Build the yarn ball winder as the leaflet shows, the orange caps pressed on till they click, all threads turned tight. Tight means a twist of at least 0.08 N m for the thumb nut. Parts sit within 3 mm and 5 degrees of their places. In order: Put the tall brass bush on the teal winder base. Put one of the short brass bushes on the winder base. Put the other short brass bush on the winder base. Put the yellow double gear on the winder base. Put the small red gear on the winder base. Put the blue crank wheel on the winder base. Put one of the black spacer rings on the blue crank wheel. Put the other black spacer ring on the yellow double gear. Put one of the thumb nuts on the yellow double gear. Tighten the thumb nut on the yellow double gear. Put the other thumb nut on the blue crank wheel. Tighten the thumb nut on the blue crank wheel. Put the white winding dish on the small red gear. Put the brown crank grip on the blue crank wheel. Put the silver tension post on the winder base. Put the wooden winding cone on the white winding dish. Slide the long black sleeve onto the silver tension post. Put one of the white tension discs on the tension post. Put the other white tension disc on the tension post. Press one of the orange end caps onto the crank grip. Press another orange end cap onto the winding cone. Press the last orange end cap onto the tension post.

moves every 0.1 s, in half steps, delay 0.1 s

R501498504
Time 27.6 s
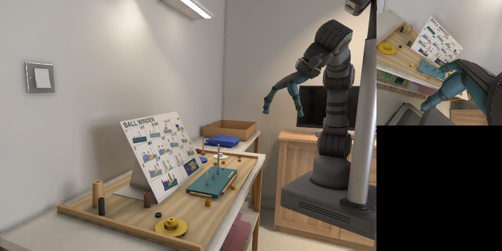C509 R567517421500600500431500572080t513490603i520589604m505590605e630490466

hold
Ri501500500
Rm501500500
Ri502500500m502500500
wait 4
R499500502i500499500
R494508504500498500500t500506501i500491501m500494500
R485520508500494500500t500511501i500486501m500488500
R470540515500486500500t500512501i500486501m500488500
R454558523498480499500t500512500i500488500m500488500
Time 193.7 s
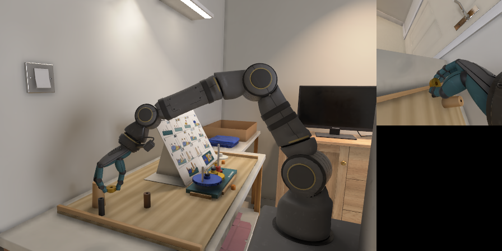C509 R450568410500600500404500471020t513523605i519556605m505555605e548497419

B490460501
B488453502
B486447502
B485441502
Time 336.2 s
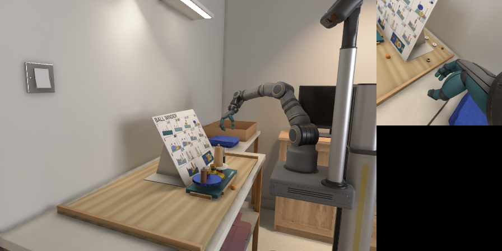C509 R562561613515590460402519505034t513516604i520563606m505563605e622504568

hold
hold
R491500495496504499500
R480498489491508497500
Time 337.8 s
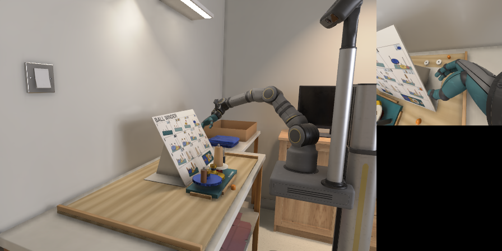C509 R527558590489545411420549535034t513516604i520563606m505563605e610510569

hold
hold
hold
hold
R502500501
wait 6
R496502492
R491504482
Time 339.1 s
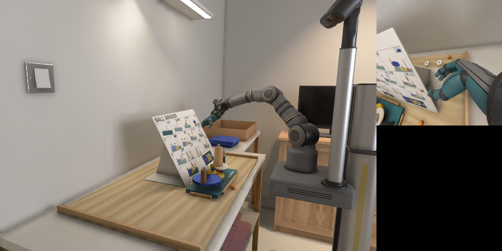C509 R527557589487544411421550536034t513516604i520563606m505563605e610510569

R485506474
R483506469
R484506467500498500500
R484506465
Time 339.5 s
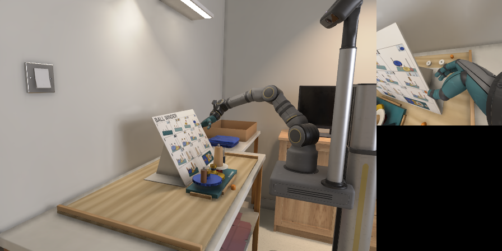C509 R524558585488544411421550535034t513516604i520563606m505563605e609509567

R484508465
R487508464
R489506469
R492506474
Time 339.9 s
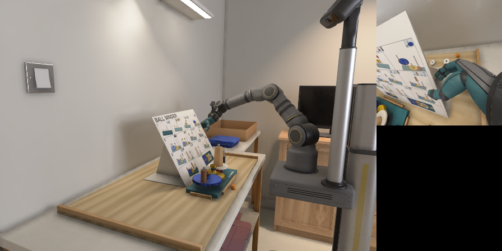C509 R522560578488544411420550535034t513516604i520563606m505563605e609507565

R495504484
hold
hold
hold
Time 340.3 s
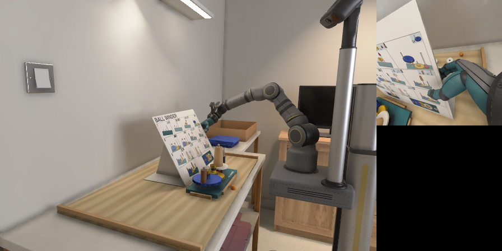C509 R521561575488544411420550535034t513516604i520563606m505563605e609506564

Rt500504500i500496500m500497500
Rt500506500i500494500m500495500
Ri500494500
Rt500505500i500494500m500495500
Rt500504500i500494500m500495500
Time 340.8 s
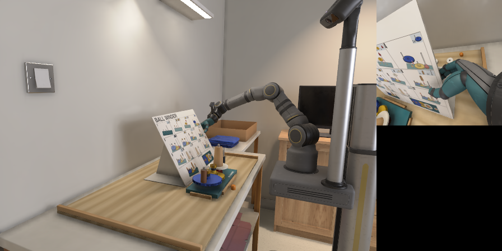C509 R521561575488544411420550535025t513520605i520558606m505559605e609506564

Rt500504500i500494500m500495500
Rt500504500i500494500m500495500
Rt500504500i500494500m500495500
Rt500504500i500493500m500495500
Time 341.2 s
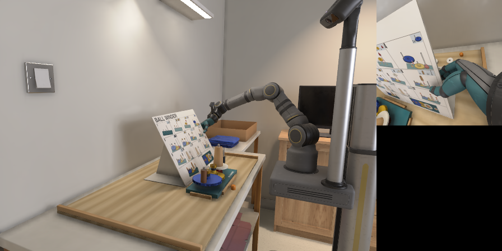C509 R521561575488544411420550535014t513525605i520551606m505553605e609506564

Rt500505500i500493500m500495500
Rt499503500i500494499m500495500
Rt499500500m500495500
Rm500495500
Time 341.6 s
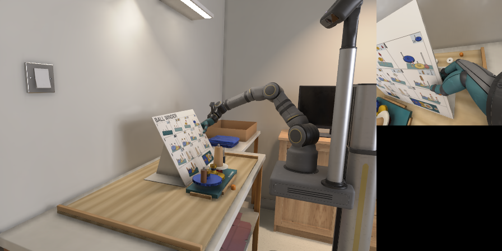C509 R521561575488544411420550535004t513528605i520543606m505547605e609506564

Rt501509497i499496498m500498498
Rt502519493i497492497m499495496
Rt503528488i496488495m499492494
Ri496487494m499492495
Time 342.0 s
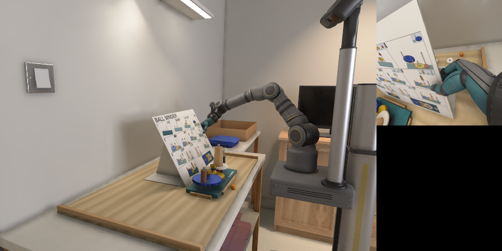C509 R521561575488544411420550535000t513530604i520541605m505542604e609506564

Ri496486493
hold
R497502497
R494500492
R490500480
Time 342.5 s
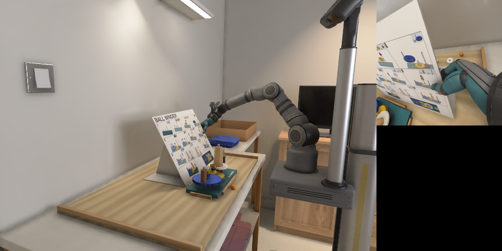C509 R521561575488544411420550535000t513531604i520541605m504542603e609506564

R485500470
R481500462
R480500459
R479500457
